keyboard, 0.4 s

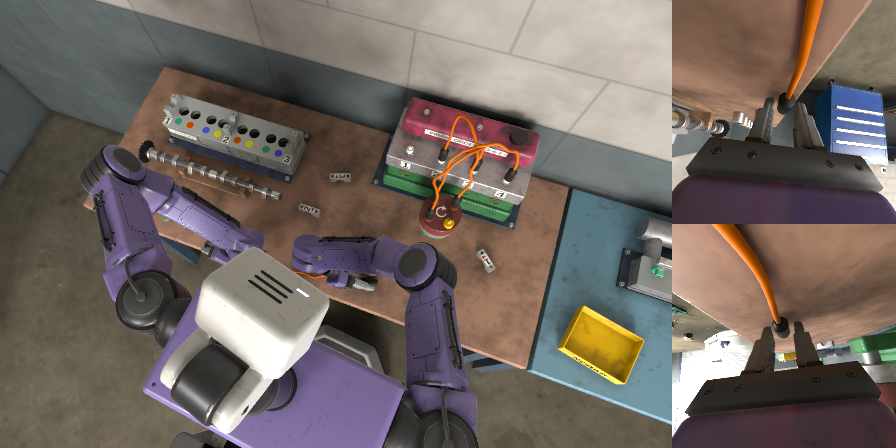R 27 1183 260, 69 71 -16, 23 0 97, 29. L -407 1185 364, -66 71 24, -35 -1 -94, 29. Base. Camera 1206, -5 94 33, 100 5 0

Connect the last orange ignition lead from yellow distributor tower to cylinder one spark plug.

L> f1
